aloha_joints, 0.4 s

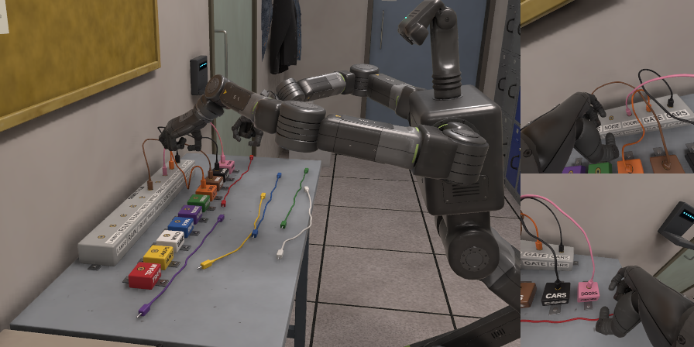R joints 113 60 -103 108 -127 66 -86, 601 -294 906, 24 20 -95, 85 -51 11, 20, tips 17 22 106, 17 71 108, 6 43 74, -10 40 66, -21 39 59. L joints 109 4 -92 53 66 -63 75, 726 -32 954, 13 -27 -95, -97 -23 -7, 20, tips 17 -23 106, 17 -71 108, 6 -44 74, -10 -41 66, -21 -39 59. Torso joints 181. Base. Camera 296 1335 1376, 14 -94 -32, -99 -15 1
[1.897, 0.075, -1.602, 0.932, 1.154, -1.106, 1.304, 0.20, 0.017, -0.023, 0.106, 0.017, -0.071, 0.108, 0.006, -0.044, 0.074, -0.010, -0.041, 0.066, -0.021, -0.039, 0.059, 1.976, 1.044, -1.795, 1.883, -2.211, 1.156, -1.506, 0.21, 0.017, 0.022, 0.106, 0.017, 0.071, 0.108, 0.006, 0.043, 0.074, -0.010, 0.040, 0.066, -0.021, 0.039, 0.059, 0.181, 0.000, 0.000, 0.000]

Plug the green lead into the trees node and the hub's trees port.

[2.011, 0.159, -1.690, 1.241, 1.163, -1.359, 1.290, 0.21, 0.017, -0.022, 0.106, 0.017, -0.071, 0.108, 0.006, -0.044, 0.074, -0.010, -0.041, 0.066, -0.021, -0.039, 0.060, 2.060, 1.037, -1.841, 2.028, -2.202, 1.391, -1.673, 0.21, 0.017, 0.022, 0.107, 0.016, 0.072, 0.107, 0.006, 0.043, 0.075, -0.010, 0.040, 0.065, -0.021, 0.039, 0.058, 0.182, 0.000, 0.000, 0.000]
